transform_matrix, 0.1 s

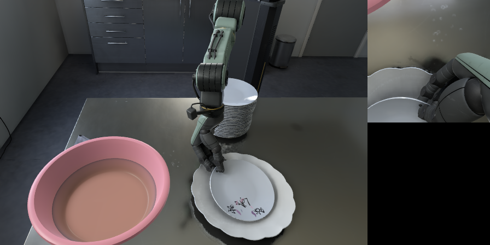R 682 376 52, 9 73 -68, -8 -68 -73, 0, tips 22 49 147, 32 65 149, 5 66 149, -15 64 145. Camera 1121 595 592, -61 -49 -62, -66 75 4
matrix: 0.993 -0.079 0.089 0.682 -0.119 -0.676 0.727 0.376 0.002 -0.732 -0.681 0.052; gripper: 0.000; thumb: 0.022 0.049 0.147; index: 0.032 0.065 0.149; middle: 0.005 0.066 0.149; ring: -0.015 0.064 0.145

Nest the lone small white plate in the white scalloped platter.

matrix: 0.992 -0.099 0.081 0.682 -0.128 -0.748 0.651 0.377 -0.004 -0.656 -0.755 0.048; thumb: 0.025 0.084 0.128; index: 0.027 0.046 0.141; middle: 0.006 0.057 0.145; ring: -0.015 0.059 0.142
